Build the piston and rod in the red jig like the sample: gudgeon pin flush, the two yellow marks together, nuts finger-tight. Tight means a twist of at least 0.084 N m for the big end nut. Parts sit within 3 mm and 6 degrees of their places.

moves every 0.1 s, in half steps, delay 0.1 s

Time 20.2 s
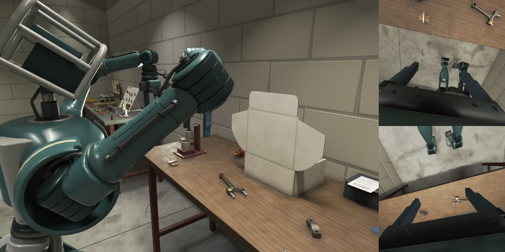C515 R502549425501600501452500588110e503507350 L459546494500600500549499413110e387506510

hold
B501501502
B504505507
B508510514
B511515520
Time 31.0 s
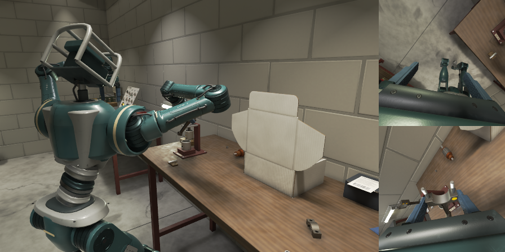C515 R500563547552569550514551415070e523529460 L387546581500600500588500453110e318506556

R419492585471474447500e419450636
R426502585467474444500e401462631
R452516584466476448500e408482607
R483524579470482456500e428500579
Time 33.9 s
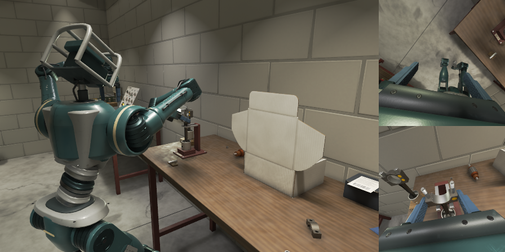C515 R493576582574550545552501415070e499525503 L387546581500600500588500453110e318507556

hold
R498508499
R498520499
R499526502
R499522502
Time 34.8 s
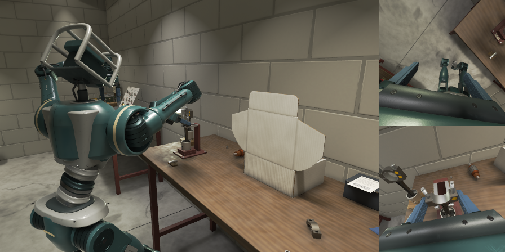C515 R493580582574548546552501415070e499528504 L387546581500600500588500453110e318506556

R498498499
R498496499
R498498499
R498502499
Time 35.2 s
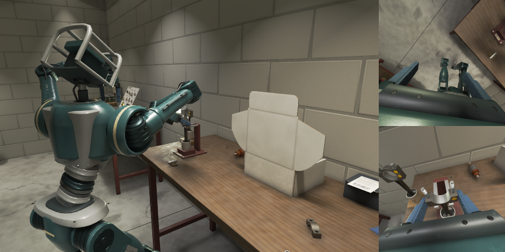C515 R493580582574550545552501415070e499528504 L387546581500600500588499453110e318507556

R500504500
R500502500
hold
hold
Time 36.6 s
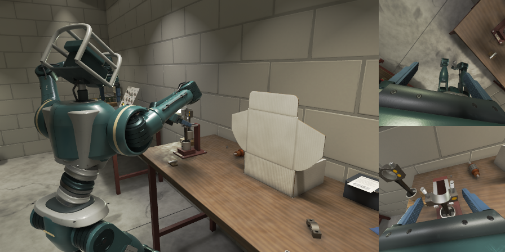C515 R493581582574550546552501415096e499528504 L387546581500600500588500453110e318507556

R455468470496498499460e487474498
R453472466485492497460e486472495
R457484464461476489460
R462498463438458480463
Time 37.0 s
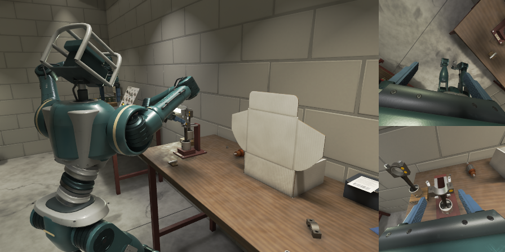C515 R484575576573551545555496416073e496522503 L387546581500600500588500453110e318506556

R471512462428448477500
R476520461426446479500
R479524460430444481500
R479528460430440481500
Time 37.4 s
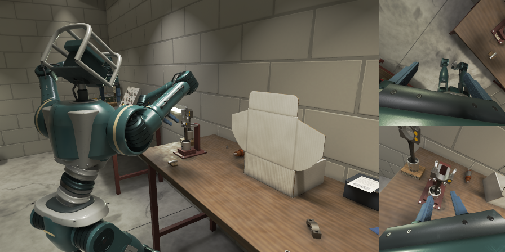C515 R477577567566562542574451454037e496517501 L387546581500600500588499453110e318506556

R480534459431436483500
R483538458434434485500
R484542457436430486500
R486544458438430487500e513502489
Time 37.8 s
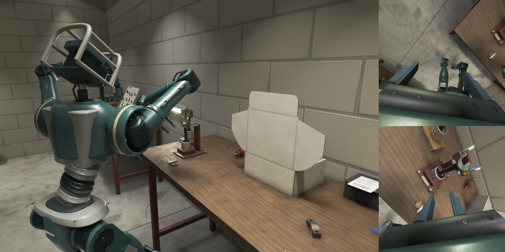C515 R472584558557574536572434522036e498516498 L387546581500600500588499453110e318506556

R486546461442428488500e511504491
R488546462444424489500
R490548463444422492500
R490550466447420494500
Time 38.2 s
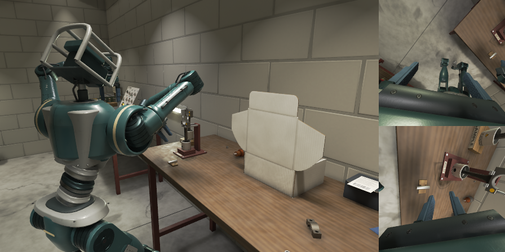C515 R470594550547583530536451580036e501518495 L387546581500600500588499453110e318506556

R492550470452420495500
R494550474455418497500e516520494
R498558479460422498500
R501562486468432499500
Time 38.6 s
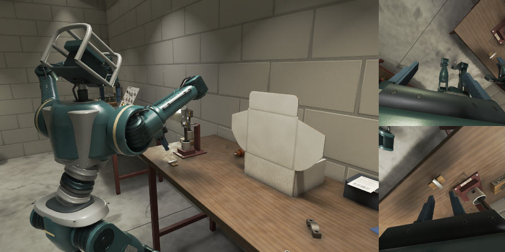C515 R468605543535591522478485596036e505522494 L387546581500600500588499453110e318506556

R503558492482460502500
R506548499493486500500
R503526502
hold
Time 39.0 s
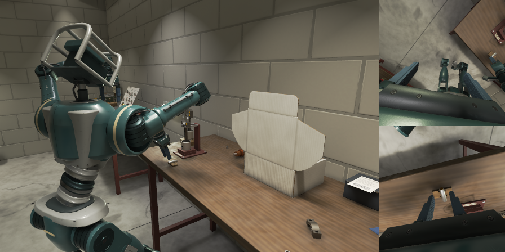C515 R468618541529594518448500585036e508529496 L387546581500600500588500453110e318506556

hold
R500500500
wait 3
R502512501500500500483
R503524502
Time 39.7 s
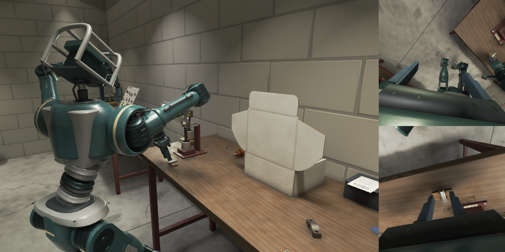C515 R469619541529594518448500585036e508530496 L387546581500600500588500453110e318506556

R505526504
R505522504
R506520502
R505516504
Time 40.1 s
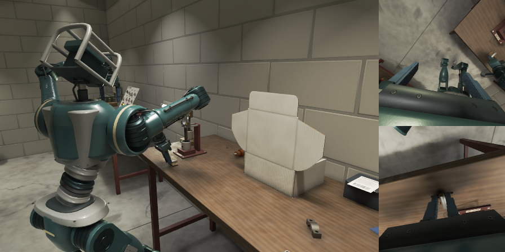C515 R470624542529594518448500585019e508533498 L387546581500600500588500453110e318506556

R503510502
R503508502
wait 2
R502502501
R500496500500502500488
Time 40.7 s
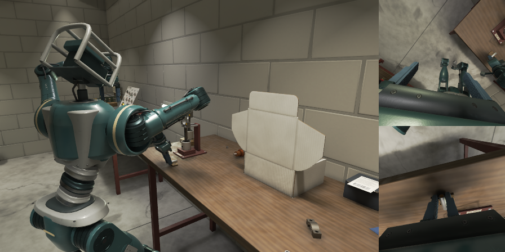C515 R470625542529594518448500585019e508534498 L387546581500600500588500453110e318506556

hold
R498496499500500500500
hold
hold
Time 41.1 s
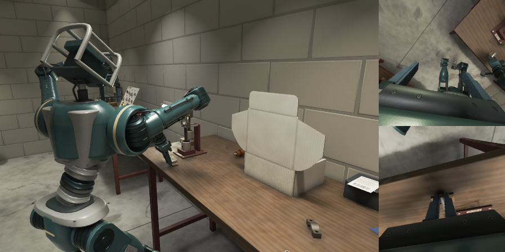C515 R470625542529594518449500586013e508534498 L387546581500600500588499453110e318506556

hold
R499480502
R498460506e498472489
R497452525e491468496
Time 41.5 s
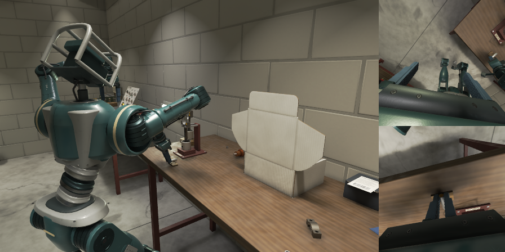C515 R470621542529594518449500586013e508533497 L387546581500600500588500453110e318506556

R492454549
R491466577
R495484595
R508500595500498500500
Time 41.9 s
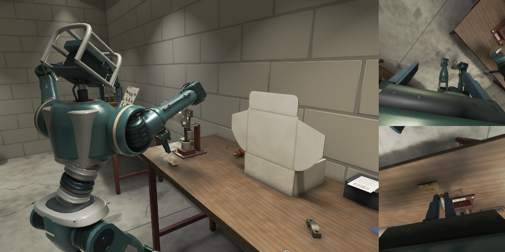C515 R468613555529594517449500586013e504528500 L387546581500600500588500453110e318506556

R520510581
R529514555
R529512531
R521508512
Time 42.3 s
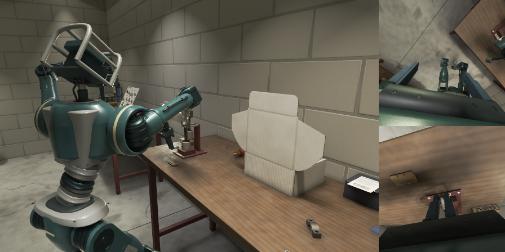C515 R473615570529594517448500585013e499533506 L387546581500600500588500453110e318506556

hold
hold
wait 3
R503500500501500498500
hold
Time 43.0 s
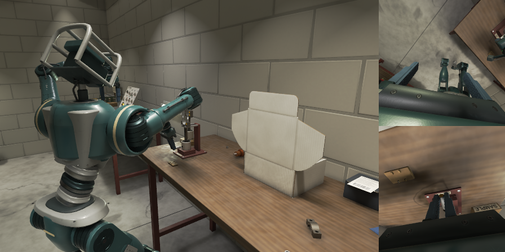C515 R474615571529594518448500585013e500535506 L387546581500600500588500453110e318506556

R504500501
R506500505
R508500506
R508500506
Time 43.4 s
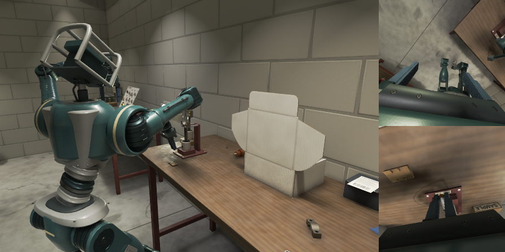C515 R476615571530594518448500585013e500535506 L387546581500600500588499453110e318506556

R509500504
R511500505
R511500505
R510498507
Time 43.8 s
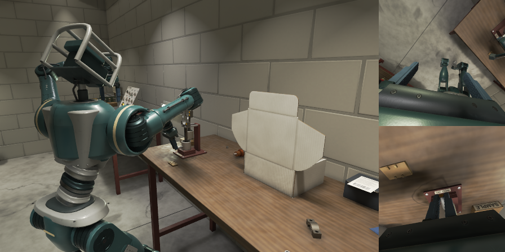C515 R478615573530594518448500585013e501535506 L387546581500600500588499453110e318506556

R508498506501500498500
R508498506
R510500507
R510500507
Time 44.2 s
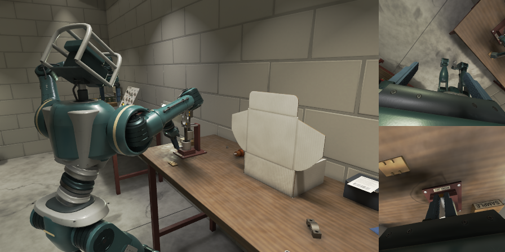C515 R480615574530594518448500585013e501536506 L387546581500600500588500453110e318506556

R511498505
R509498504
R510498507
R510498507
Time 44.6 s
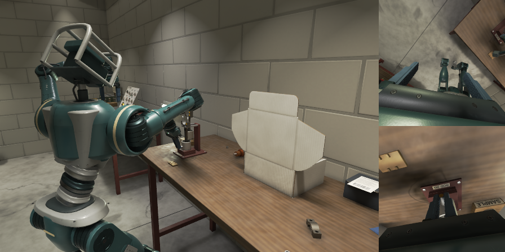C515 R482615575530594518448500585013e501536505 L387546581500600500588500453110e318506556

R508496506
R505496504
R503498502
hold
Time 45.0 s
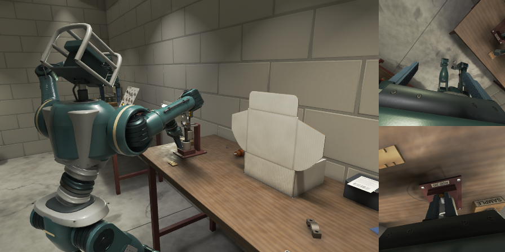C515 R484615576530594518448500585013e501537505 L387546581500600500588500453110e318506556

hold
R500498500500500500510
R500498500500500500507
hold
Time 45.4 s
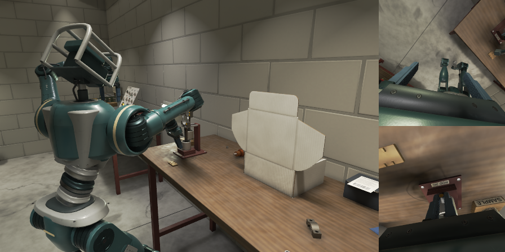C515 R484615577530594518448500585015e501537505 L387546581500600500588500453110e318506556

hold
hold
R494502495
R484504488e494490501
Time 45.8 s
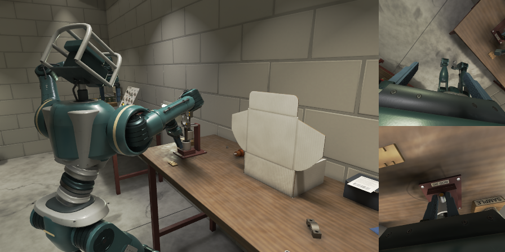C515 R484615576530594518448500585020e501537505 L387546581500600500588500453110e318506556

R479504488
R481502489
R489502492
R495500496
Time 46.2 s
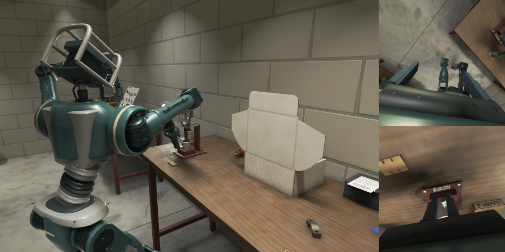C515 R480616574530594518448500585020e500535506 L387546581500600500588499453110e318507556

hold
R500500500500500500481
hold
hold
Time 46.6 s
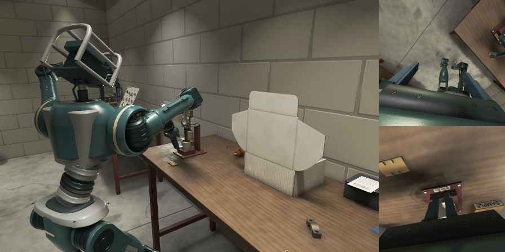C515 R479616574530594518448500585011e500535506 L387546581500600500588500453110e318507556

hold
hold
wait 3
R503500502
R506500505
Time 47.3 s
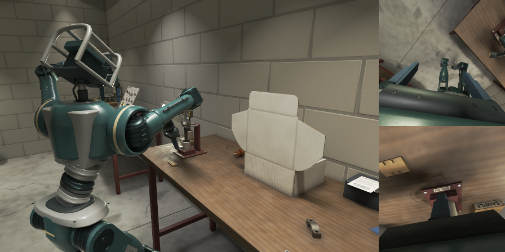C515 R479616574530594518448500585000e500535506 L387546581500600500588500453110e318507556

R508500506
R510500507
R511500505
R509500504
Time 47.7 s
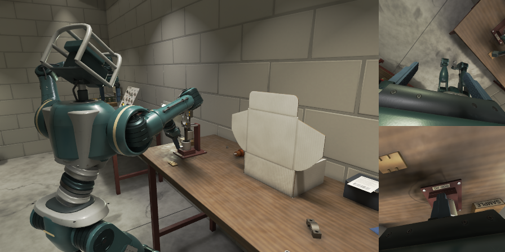C515 R481616575530594518448500585000e501535506 L387546581500600500588500453110e318507556

R508500506
R510500507
R508500506
R508500503
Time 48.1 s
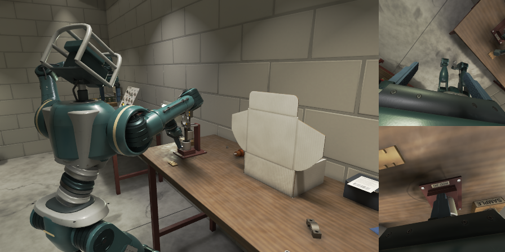C515 R484616576530594518448500585000e501536506 L387546581500600500588499453110e318507556

R506500505
R506500505
R505500504
R503500502
